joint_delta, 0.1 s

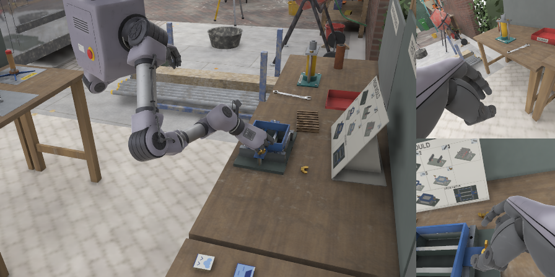R joints -37 35 123 -16 -51 127, 368 -421 124, 62 28 -73, 30 -95 -11, 37, tips 15 11 124, 24 82 125, 5 43 74, -11 40 66, -27 38 59. L joints -2 22 130 20 -80 41, 471 301 212, 17 -34 -93, -95 -32 -5, 20, tips 16 -30 124, 22 -65 125, 5 -64 126, -12 -65 122, -32 -65 109. Torso joints 577. Base. Camera -571 -1334 890, 52 69 -50, 79 -61 -3

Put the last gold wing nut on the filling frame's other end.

R472620493557545523499t500500500i500500500m500500500r500500499l501500499 L500499500499500500501t500500501i500500500m500499500r500500500l500501500
